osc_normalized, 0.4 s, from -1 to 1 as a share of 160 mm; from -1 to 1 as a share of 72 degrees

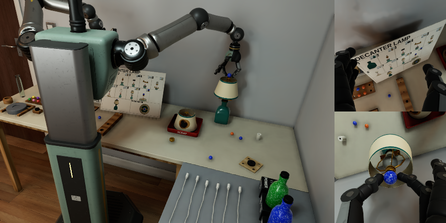R 497 -709 329, 1 0 -100, 39 92 1, 24, tips 0 -21 145, 23 80 144, 0 20 146, -23 78 145. L 515 0 384, 49 -30 -82, -52 -86 0, 126, tips 0 73 145, 23 -71 147, 0 -71 146, -23 -71 147. Base. Camera -949 -519 826, 87 11 -48, 15 -99 5

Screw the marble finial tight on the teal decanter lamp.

[-0.002, 0.000, 0.003, -0.005, -0.005, 0.656, 0.49, 0.000, -0.028, 0.000, 0.000, 0.059, -0.032, 0.000, 0.020, 0.006, 0.000, 0.063, -0.032, 0.000, 0.000, 0.000, 0.000, 0.000, 0.000, -1.00, 0.000, 0.000, 0.000, 0.000, 0.000, 0.000, 0.000, 0.000, 0.000, 0.000, 0.000, 0.000, 0.000, 0.000, 0.000]
